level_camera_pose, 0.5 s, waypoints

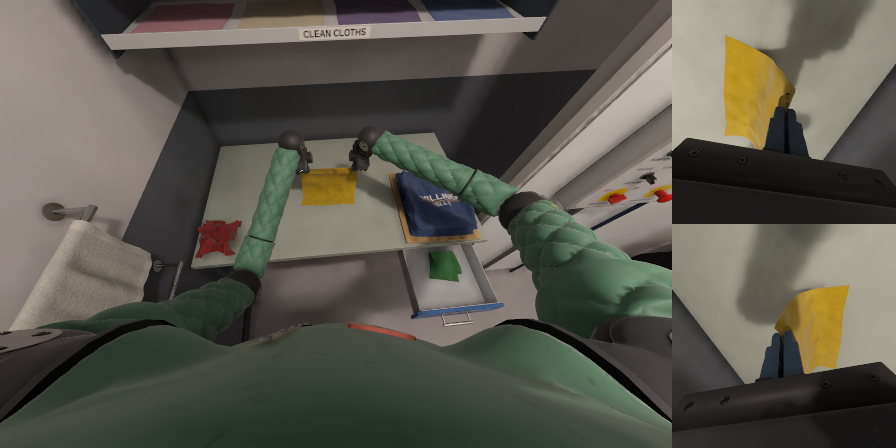R 79 703 720, -19 93 31, 9 33 -94, 3. L -126 702 704, 13 93 34, -9 -33 94, 2. Base. Head 0 58. Camera 1664, 0 85 52, 100 0 0
R520676430481593531509533406003 L468675426513593534491467594002 B500500500 E500500

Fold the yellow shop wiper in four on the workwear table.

R519686439481595526510528404000 L468686435513595529490472596000 E500499
